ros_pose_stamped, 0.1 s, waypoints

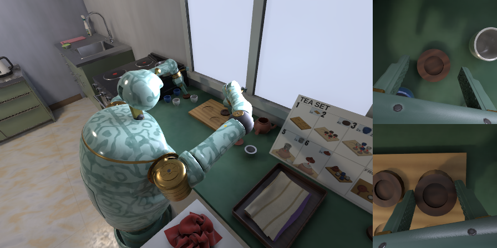R 705 6 837, 34 9 -94, 25 -97 0, 58. L 667 453 841, 29 -21 -93, -57 -82 1, 72. Base. Camera 13 -567 1519, 40 66 -64, 80 -59 -12
right_pose: {position: {x: 0.7052, y: 0.0057, z: 0.8374}, orientation: {x: -0.977, y: -0.124, z: -0.175, w: 0.022}}
right_gripper: {position: 0.0575}
left_pose: {position: {x: 0.6667, y: 0.4532, z: 0.8410}, orientation: {x: 0.938, y: -0.295, z: 0.174, w: 0.059}}
left_gripper: {position: 0.0723}
base: {forward: 0.0000, left: 0.0000, turn_left: 0.000}

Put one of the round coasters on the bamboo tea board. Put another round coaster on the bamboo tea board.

right_pose: {position: {x: 0.7060, y: 0.0067, z: 0.8335}, orientation: {x: -0.977, y: -0.121, z: -0.178, w: 0.018}}
right_gripper: {position: 0.0476}
left_pose: {position: {x: 0.6668, y: 0.4522, z: 0.8287}, orientation: {x: 0.939, y: -0.289, z: 0.173, w: 0.060}}
base: {forward: 0.0000, left: 0.0000, turn_left: 0.001}
